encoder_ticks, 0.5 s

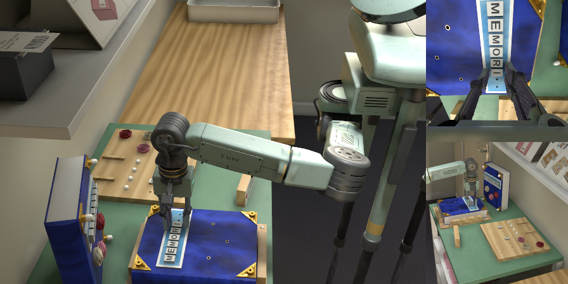R joints -87 105 79 91 75 100 -95, 635 337 101, 0 1 -100, 100 -3 0, 31. Torso joints 603. Base. Camera 473 1080 867, 8 -81 -58, -100 -10 -1
1061,3247,2948,3080,2899,3188,966,31,603,0,0,2048

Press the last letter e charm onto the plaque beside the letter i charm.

1147,3294,2926,3121,2834,3195,830,34,603,0,0,2048
